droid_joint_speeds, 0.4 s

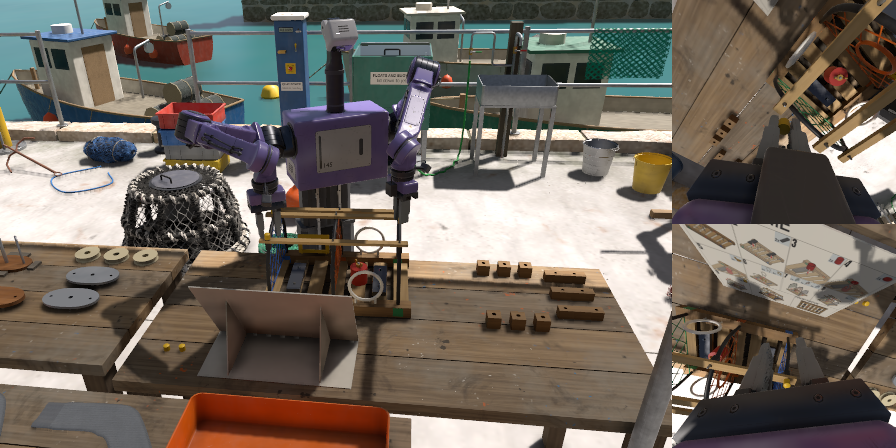R joints 145 60 40 101 81 104 -4, 488 -349 346, 0 0 -100, 0 -100 0, 34. L joints 145 -2 33 88 1 -72 -27, 506 35 323, 1 0 -100, -100 -9 -1, 17. Torso joints 830. Base. Camera 1763 -593 1033, -84 29 -46, 33 94 -2

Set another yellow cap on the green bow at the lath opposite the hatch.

[0.00, 0.00, 0.00, 0.00, 0.00, 0.00, 0.00, 0.64, -0.16, -0.07, -0.06, 0.06, -0.14, 0.29, -0.06, 1.00, 0.000, 0.000, 0.000, 0.000]
